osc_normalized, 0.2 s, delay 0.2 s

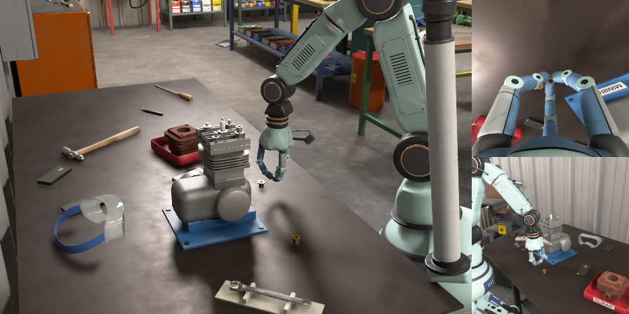R 337 -44 54, 1 0 -100, 33 94 1, 7, tips 0 -11 145, 11 6 146, -10 5 145. Base. Camera -22 1242 711, 32 -86 -41, -94 -34 0

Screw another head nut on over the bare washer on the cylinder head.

[0.034, 0.053, 0.278, -0.002, -0.005, 0.352, 0.94, 0.000, 0.031, -0.019, -0.025, -0.019, -0.025, 0.025, -0.013, -0.025, 0.000, 0.000, 0.000]
